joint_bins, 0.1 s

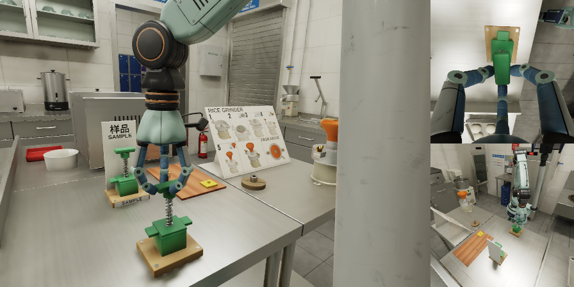R joints -44 6 118 -8 50 -114, 274 268 161, 0 0 -100, -96 29 0, 27, tips 0 -22 145, 19 10 145, -18 11 145. Torso joints 254. Base. Camera -150 365 356, 87 -42 -24, -43 -90 4

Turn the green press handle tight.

129 129 127 128 128 170 23 128 127 128 129 129 129 127 129 129 128 128 128 128
